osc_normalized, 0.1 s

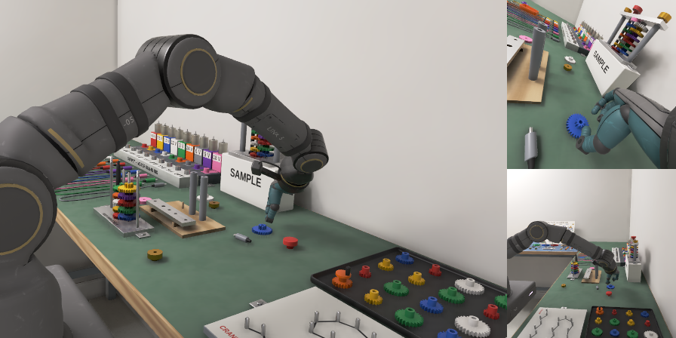R 594 202 32, -17 21 -96, 64 77 5, 15, tips 14 20 90, 14 59 92, 5 37 62. Base. Camera 12 -465 333, 61 76 -22, 79 -61 7

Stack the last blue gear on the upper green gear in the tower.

[0.002, 0.006, -0.003, 0.006, -0.001, -0.020, 0.61, 0.000, 0.000, 0.000, 0.000, 0.000, 0.000, 0.000, 0.000, 0.000, 0.000, 0.000, 0.000]
